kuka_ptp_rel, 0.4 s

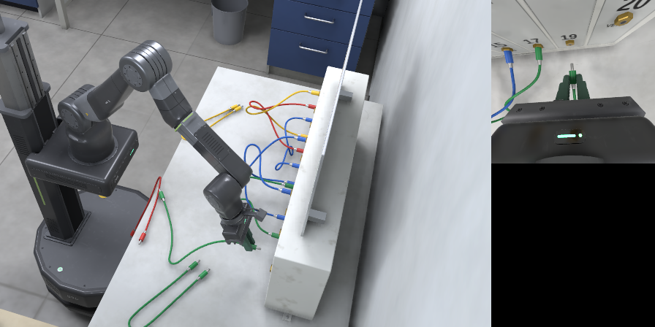R joints 19 49 69 11 40 -26, 677 -251 902, 40 0 -92, -1 -100 0, 13. Torso joints 430. Base. Camera 805 -1040 2190, -13 64 -76, 96 27 6

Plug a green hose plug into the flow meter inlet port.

PTP_REL {A1 -0.71, A2 3.80, A3 -3.73, A4 -0.37, A5 -0.21, A6 0.93}
GRIP(0.2)
